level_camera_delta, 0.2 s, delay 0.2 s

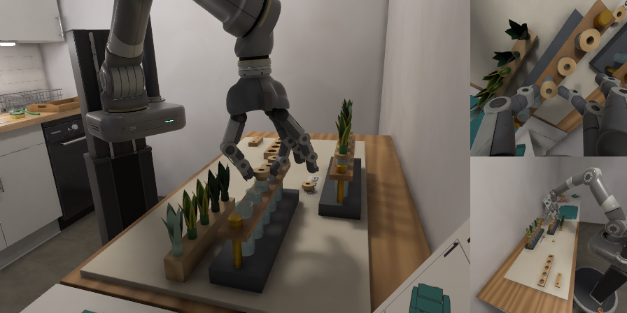R 39 219 611, 3 100 0, 97 -3 24, 31, tips 0 -28 175, 30 95 175, 0 27 178, -30 95 175. Camera 380, -2 30 95, 100 5 0

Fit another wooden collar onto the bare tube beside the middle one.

R505449511497478500527t500485500i500527485m500513500r500526485
